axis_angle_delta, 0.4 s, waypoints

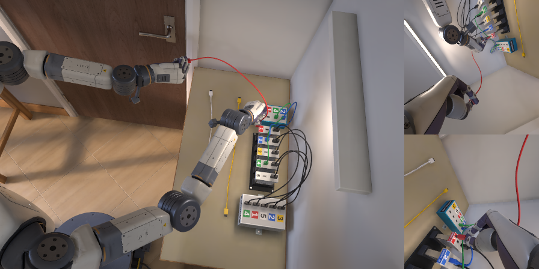R 776 -462 972, 20 -55 -81, 95 32 1, 0, tips 17 41 125, 19 51 126, 6 45 63, -10 43 56, -22 41 51. L 748 -155 1158, 97 5 -23, -5 100 -1, 0, tips 5 -48 120, 23 -48 123, 7 -45 62, -10 -43 56, -22 -42 51. Base. Camera 205 -489 2000, 37 17 -91, 49 -87 4

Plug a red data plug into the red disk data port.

right position: 1.6 -3.8 -1.2; rotation: -0.32 -0.79 0.53 0.3; thumb: 0.0 1.9 -0.8; index: 0.1 -1.8 -0.8; middle: 0.0 0.0 0.0; ring: 0.0 -0.1 0.0; little: 0.0 0.0 0.0
left position: 2.6 1.1 -2.5; rotation: 0.60 -0.77 0.22 9.0; thumb: 1.2 -0.9 -0.4; index: -0.4 1.2 -0.6; middle: 0.0 0.0 0.0; ring: 0.0 0.0 0.0; little: 0.0 0.0 0.0
base: 0.0 0.0 0.0
